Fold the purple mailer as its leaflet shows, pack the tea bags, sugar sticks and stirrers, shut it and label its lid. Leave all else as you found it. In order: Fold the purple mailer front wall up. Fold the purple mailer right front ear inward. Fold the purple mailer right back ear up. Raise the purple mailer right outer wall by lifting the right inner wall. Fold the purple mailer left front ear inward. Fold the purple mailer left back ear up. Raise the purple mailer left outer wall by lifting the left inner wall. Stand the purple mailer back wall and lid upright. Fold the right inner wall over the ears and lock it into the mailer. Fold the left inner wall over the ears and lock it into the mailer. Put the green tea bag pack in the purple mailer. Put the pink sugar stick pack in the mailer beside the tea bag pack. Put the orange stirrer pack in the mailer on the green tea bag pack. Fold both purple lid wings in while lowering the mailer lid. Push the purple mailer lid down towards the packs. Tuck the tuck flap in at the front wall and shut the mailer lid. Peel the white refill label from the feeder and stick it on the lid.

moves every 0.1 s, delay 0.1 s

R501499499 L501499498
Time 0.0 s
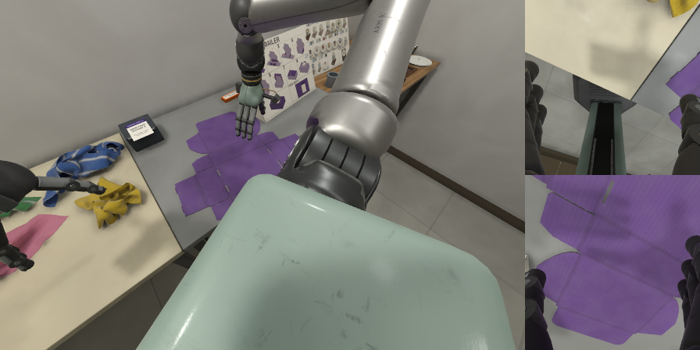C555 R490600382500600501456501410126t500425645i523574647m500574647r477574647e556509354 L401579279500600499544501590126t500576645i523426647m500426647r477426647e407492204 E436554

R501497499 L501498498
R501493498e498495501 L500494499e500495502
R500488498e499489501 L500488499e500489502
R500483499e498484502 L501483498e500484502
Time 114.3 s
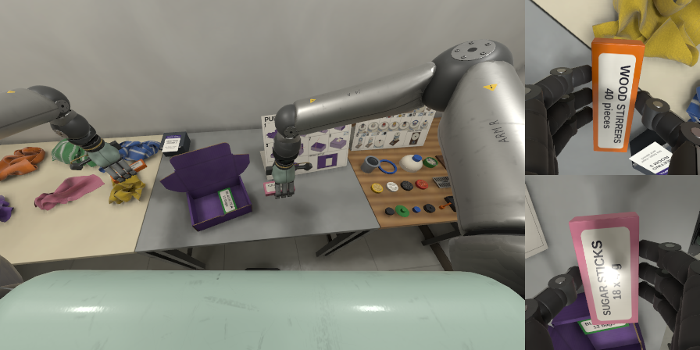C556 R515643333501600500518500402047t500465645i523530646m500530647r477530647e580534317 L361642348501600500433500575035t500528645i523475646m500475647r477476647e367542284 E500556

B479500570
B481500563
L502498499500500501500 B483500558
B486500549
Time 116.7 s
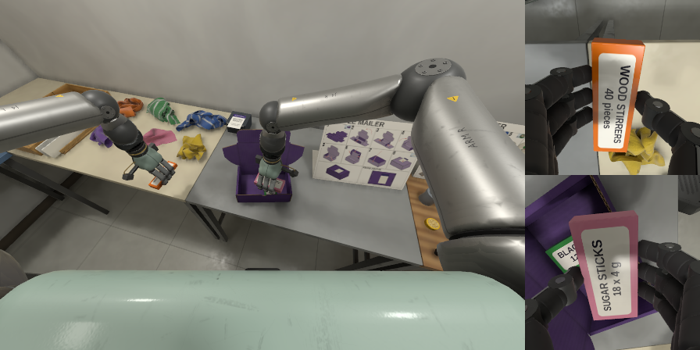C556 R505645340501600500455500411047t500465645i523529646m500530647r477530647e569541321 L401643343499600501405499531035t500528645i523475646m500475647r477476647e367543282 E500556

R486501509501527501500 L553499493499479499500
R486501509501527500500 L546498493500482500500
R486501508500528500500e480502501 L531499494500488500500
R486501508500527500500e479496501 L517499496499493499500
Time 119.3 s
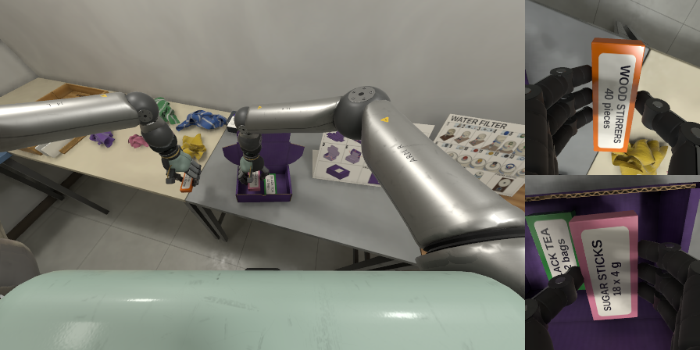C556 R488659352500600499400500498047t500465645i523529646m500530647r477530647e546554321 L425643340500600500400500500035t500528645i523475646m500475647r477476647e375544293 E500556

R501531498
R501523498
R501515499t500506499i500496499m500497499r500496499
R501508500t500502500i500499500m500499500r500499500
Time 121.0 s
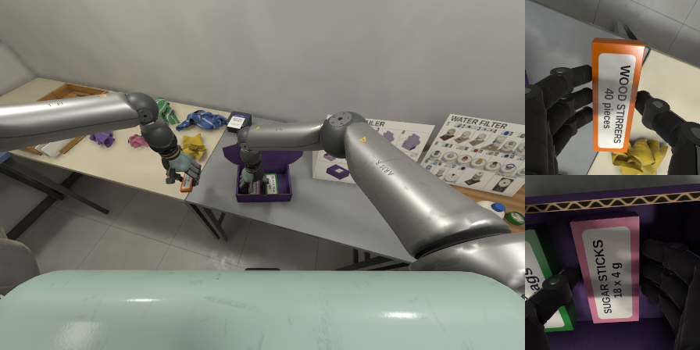C556 R488674351500600500400500498059t500459645i523535646m500536647r477536646e543564319 L425643340500600500400500500035t500528645i523475646m500475647r477476647e376544293 E500556

R505456497501498500500t500501500 L514499500
R511457496502494501500t500503500i500496500m500496500r500496500 L526499501e518497517
R521458494503488502500t500507500i500494500m500495500r500493500 L541500503e529490526
R534463493505483502500t500510500i500495500r500495500 L553500505e538491531
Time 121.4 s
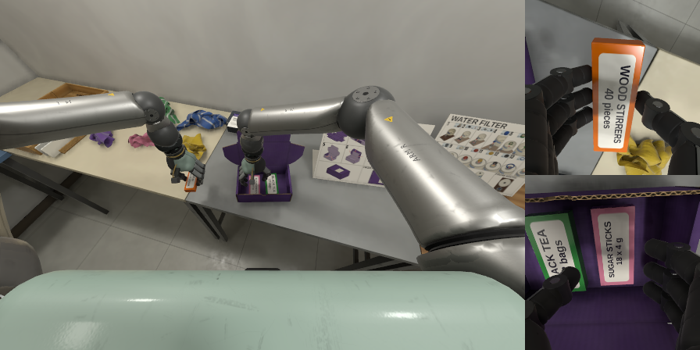C556 R490655351499600502400499493060t500460645i523537647m500537646r477537646e551551321 L431642341500600500400500500035t500528645i523475646m500475647r477476647e379543297 E500556

R545470492506479503500t500505500i500495500m500495500r500495500 L558500505
R554476492507476505500t500505500i500495500m500495500r500495500 L559501505
R557482493506475506500t500504500i500495500m500495500e571481481 L559501505
R559487493506475506500i500499500m500499500r500499500 L559502505
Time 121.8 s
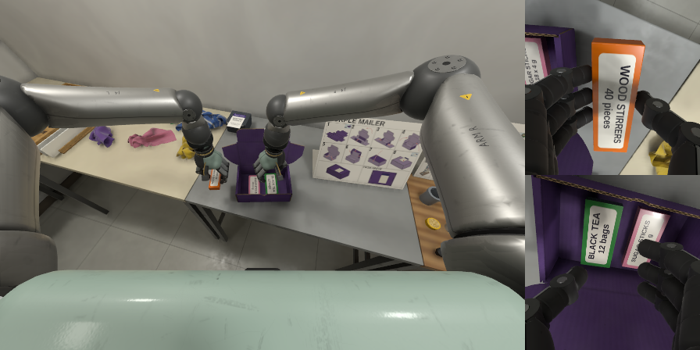C556 R508641348492599511407497463047t500467645i523531647m500531647r477531647e577539319 L454643344500600500400500500035t500528645i523475646m500475647r477476647e396541310 E500556

R560488494505475506500t500501500i500499500m500499500r500499500 L560503506
R560489494504476507500t500501500i500499500m500499500 L559505505
R560489495504476508500t500504499i500497499m500497499r500497499 L559506506e558507513
R557491496504476507500t500501500i500499500m500499500r500499500e551501455 L557508506
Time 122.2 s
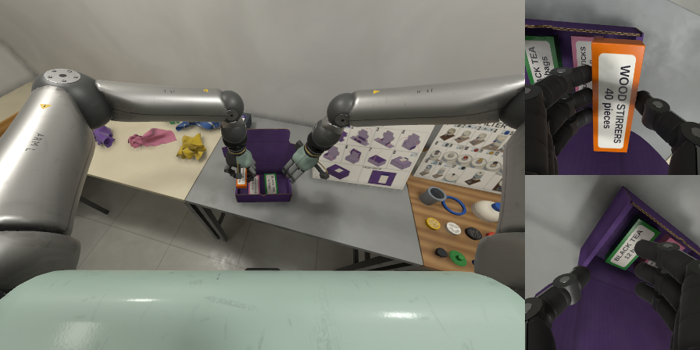C556 R533636346478597513427493432042t500469645i523529647m500529647r477529647e608535304 L480645347500600500400500500035t500528645i523475646m500475647r477476647e418545319 E500556

R551491496503479506500e535498463 L552507506
R538491498502484505500e522498474 L542507505
R522496498501490503500 L528506503
R509497499501494501500 L514502502
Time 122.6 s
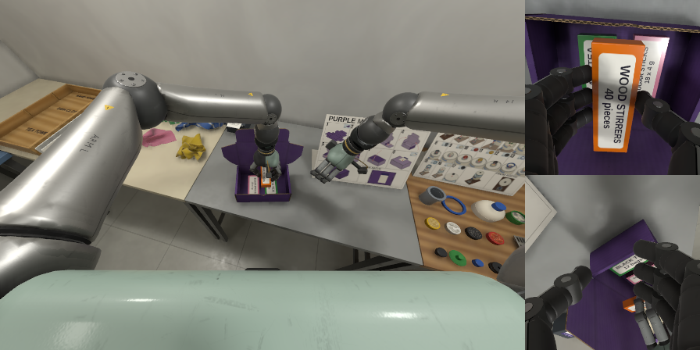C556 R554633345465593509452491413040t500471645i523528647m500528646r477528646e624535287 L502649350500600500400500499035t500528645i523475646m500475647r477476647e440548322 E500556

R502499499500498500500 L503500501
L499499499
R499499498
R499499498500500500500
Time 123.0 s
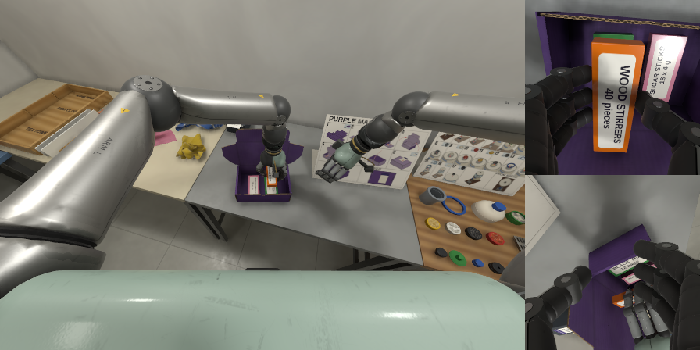C556 R557632345463593508457490410040t500471645i523528647m500528647r477528646e627536285 L507649350500600500400500499035t500528645i523475646m500475647r477476647e445549321 E500556

hold
hold
R498499500 L497499499
hold
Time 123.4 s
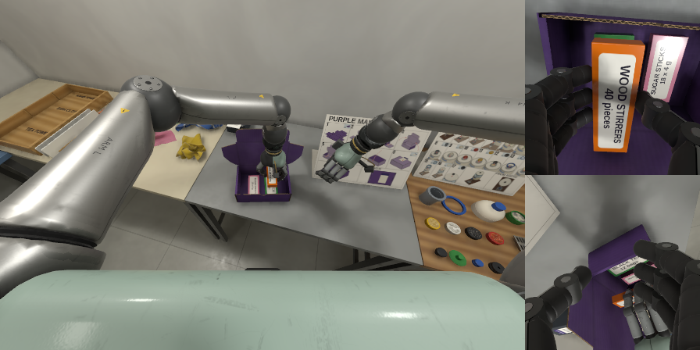C556 R557632345463592508457490410040t500471645i523528647m500528647r477528646e626536285 L507649350500600500400500499035t500528645i523475646m500475647r477476647e445549321 E500556

R498499499
L499499499
hold
L499502499
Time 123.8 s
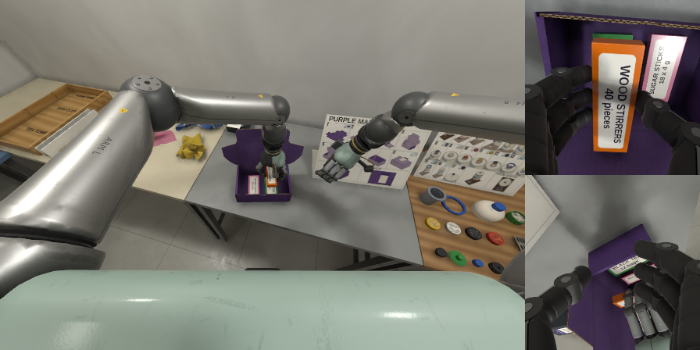C556 R557632345463593508457490410040t500471645i523528647m500528647r477528646e626536285 L506649350500600500400500499035t500528645i523475646m500475647r477476647e444549321 E500556

L501516501
L502532502
L501539501
L500537500
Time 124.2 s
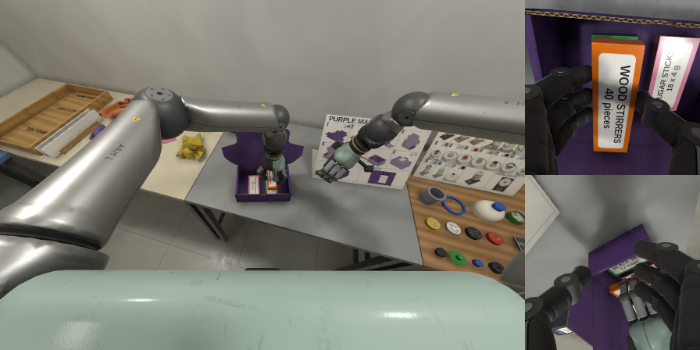C556 R557632345463593508457490410040t500471645i523528647m500528647r477528646e626536285 L507659351500600500400500500035t500528645i523475646m500475647r477476647e447553321 E500556

L499530499
L499519499t500493498i500504499r500504499
L499511499t500498500i500501500m500501500r500501500
L499504499t500501500i500499500m500499500r500499500
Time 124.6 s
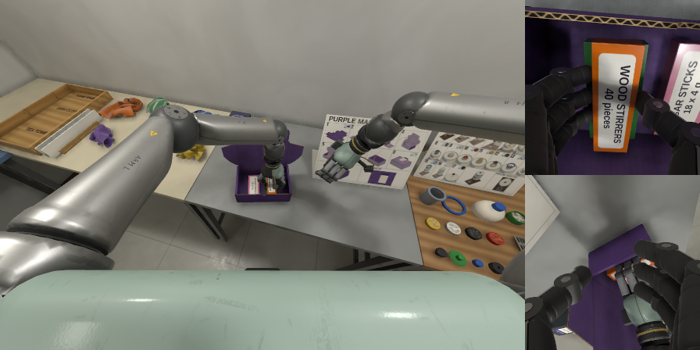C556 R557632345463593508457490410040t500471645i523528647m500528647r477528646e626536285 L507671351500600500400500500036t500529645i523475646m500475647r477476647e450562320 E500556

hold
Lt500501500i500499500m500499500r500499500
Lt500501500i500499500m500498500r500498500
Lt500503500i500496500m500496500r500496500
Lt500505500i500493500m500492500r500491500
L499500498i500492500m500492500r500491500
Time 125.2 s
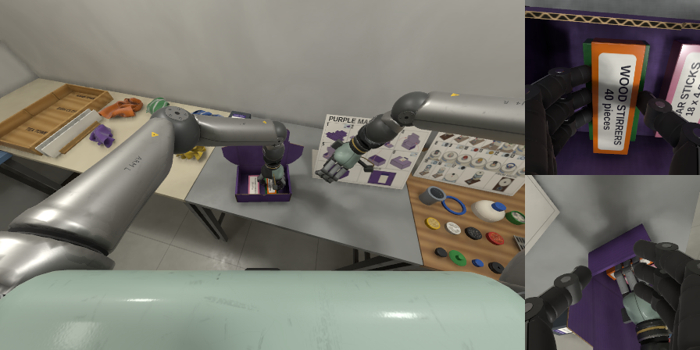C556 R557632345463592508457490410040t500471645i523528647m500528647r477528646e626536285 L507671352500600500400500500040t500531645i523473646m500474646r477474646e450563320 E500556

Lt500502500i500493500m500492500r500492500
R497497503501498500500 L499497498m500498500r500498500
R490488520503490502500 L499481499t500499500i500500501m500501500r500501500
R481479539506481504500 L497464499501501500500t500498500i500501500
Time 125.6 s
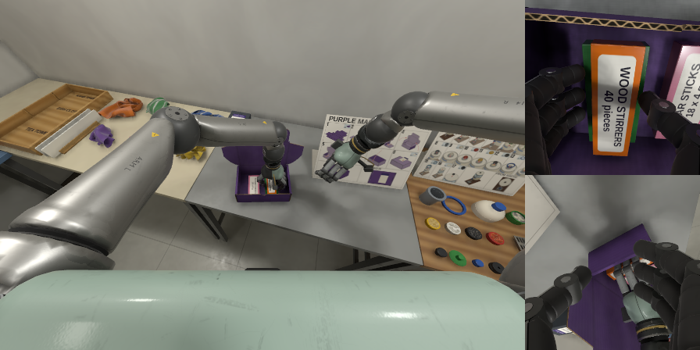C556 R556632346463592508458491410040t500471645i523528647m500528647r477528646e626536285 L507671351500600500400500500051t500534645i523466646m500466646r477466646e450563320 E500556

R473480548507476505500 L488460498502505500500t500495500i500505500m500504500r500505500
R470487546507477505500e460493537 L479465497503510500500i500505500m500505500e476472503
R473491538506481504500 L467470496505517500500i500505500r500504500
R480494527505487503500 L458474495507523499500t500497499i500501500m500501500r500501500
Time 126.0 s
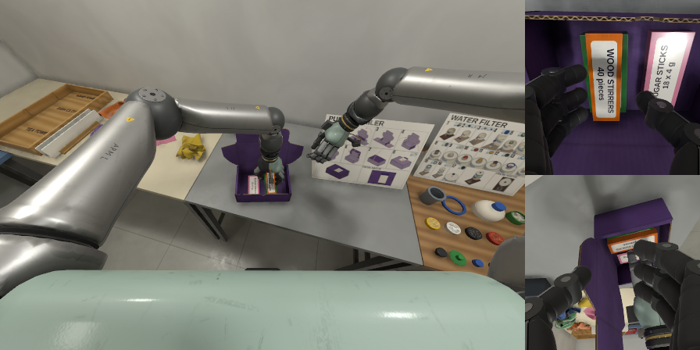C556 R546625364454589503489497401040t500471645i523528647m500528647r477528646e613532299 L503656351500600503400500507044t500531645i523469646m500469646r477470646e441552321 E500556

R489496513503493502500 L453477494508526498500t500493499i500502500m500502500r500503500
R496498504502497501500 L451478495508527497500t500499500i500501500m500500501r500501500
L452478496508527496500t500501500m500501500e437478481
L452478498508527496500
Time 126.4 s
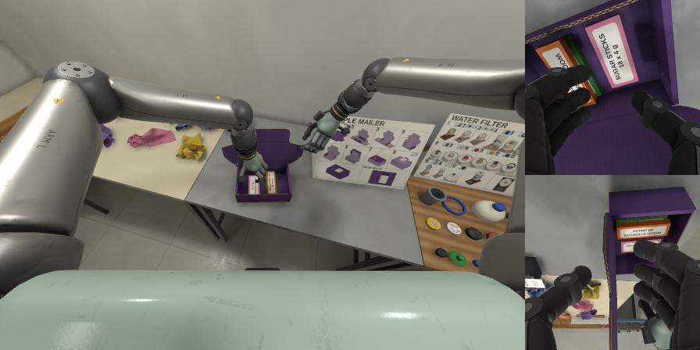C556 R541623372451587500503502400040t500471645i523528647m500528647r477528646e606532304 L484646350506599514410500543038t500527644i523471647m500471647r477472646e417541318 E500556

R499499499 L451478500507528495500
L452479502506527494500
L452477507506527493500
L455477512506528493500e459494465
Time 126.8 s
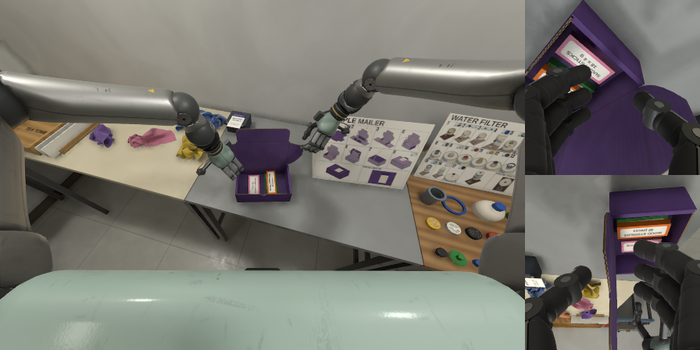C556 R541623372451587501502502400040t500471645i523528647m500528647r477528646e606532305 L464637350521596519435499576039t500529645i523472647m500472646r477472646e389535305 E500556

L466479521505528493500
L480481529504527493500
L496486535503525493500
L509490536502523493500
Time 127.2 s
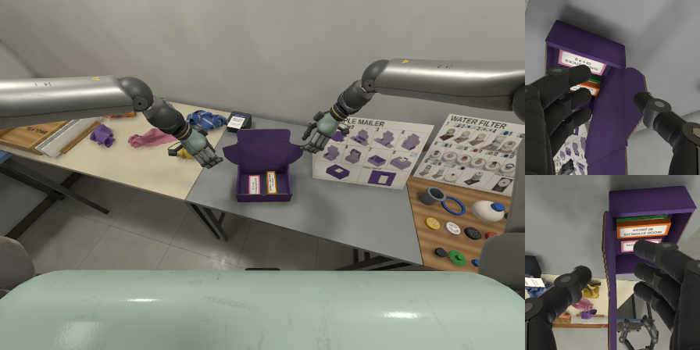C556 R541624373452587501502502400040t500471645i523528647m500528647r477528646e606532305 L449628359538592513471499596040t500529645i523472647m500472646r477472646e378533295 E500556

L513493528502518494500
L511497516501511497500
L505498506501505499500
L501498500
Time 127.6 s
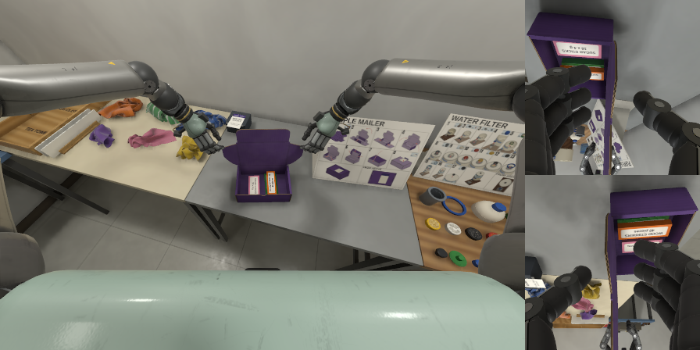C556 R541624372451587500502502400040t500471645i523528647m500528647r477528646e606532304 L453625371548588502498499600040t500529645i523472647m500472646r477472646e387533302 E500556

hold
L500499499500500500500
hold
hold
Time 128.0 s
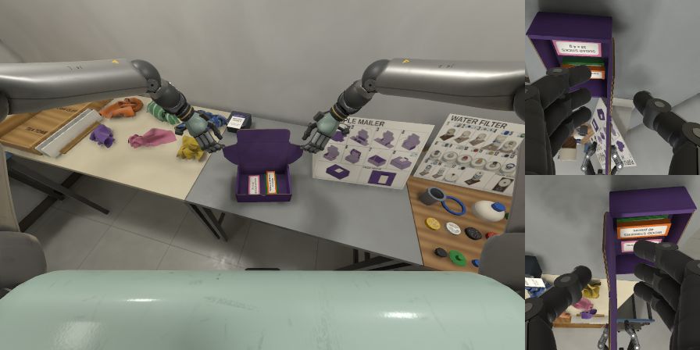C556 R541624372451587501502502400040t500471645i523528647m500528647r477528646e606532305 L453625372548587502499498600040t500529645i523472647m500472646r477472646e388533304 E500556

hold
hold
L500499498
R501499498 L500499498
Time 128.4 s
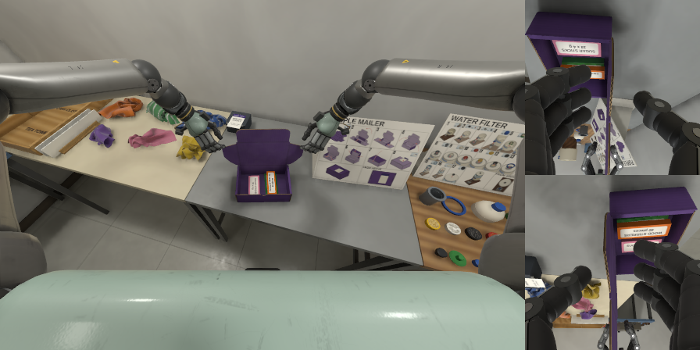C556 R541624372451587501502502400040t500471645i523528647m500528647r477528646e606532305 L453625372548588502499498600040t500529645i523472647m500472646r477472646e388533303 E500556

R501499498
hold
hold
R494510500499500501500t500503500i500497500m500497500r500497500 L506511498499500499500t500497500i500503500m500503500r500503500
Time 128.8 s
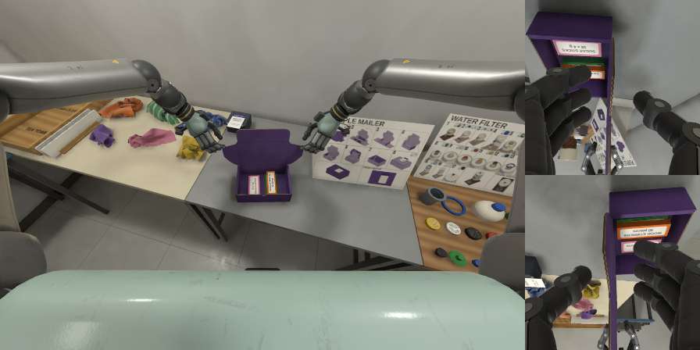C556 R542624372451587501502502400040t500471645i523528647m500528647r477528646e606532305 L453625372548588502499498600040t500529645i523472647m500472646r477472646e388533303 E500556

R488522502498500501500t500505500i500495500m500495500r500495500 L511522497t500496500i500505500m500505500r500505500
R487524504i500495500 L511525498499500500500t500496500
R489519504499500500500t500502500i500499500m500499500r500499500 L510520499499500500500t500496500i500505500m500505500r500505500
R494512501t500507498i500497499m500497499r500497499 L506512498t500496500i500505500m500505500r500505500
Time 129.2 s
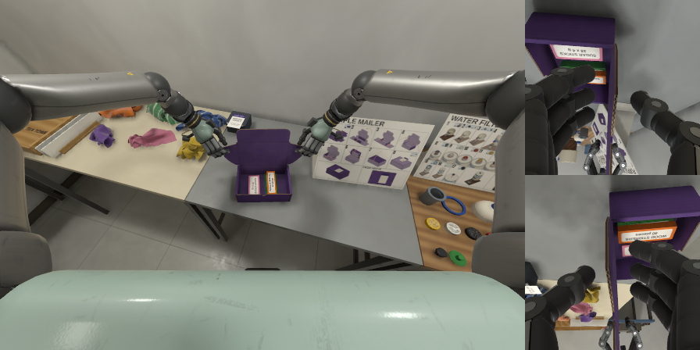C556 R537632374451587498502500400032t500474645i523524647m500524646r477524646e602537308 L458634371549587500499500600032t500526645i523476647m500476646r477476646e390538306 E500556

R498504499t500502500i500497500m500497500r500497500 L502503498t500496500i500505500
Rt500504500i500496500m500496500r500496500 L501499497t500496500i500505500m500505500r500505500
Rt500503501i500496501m500496501r500496501 Lt500496500i500505500m500505500r500504500
Ri500496500m500496500r500496500 Lt500496500i500505500r500504500
